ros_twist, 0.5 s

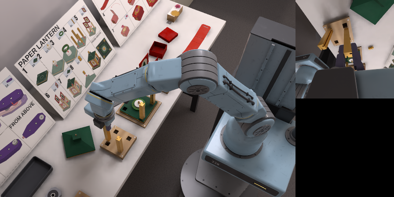R 335 -435 986, 0 0 -100, -6 -100 0, 15. Camera 749 -24 1989, -49 -29 -82, -51 86 0

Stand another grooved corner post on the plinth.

twist: {linear: {x: -0.140, y: -0.031, z: 0.017}, angular: {x: -0.01, y: -0.01, z: -1.46}}
gripper: {position: 0.008}
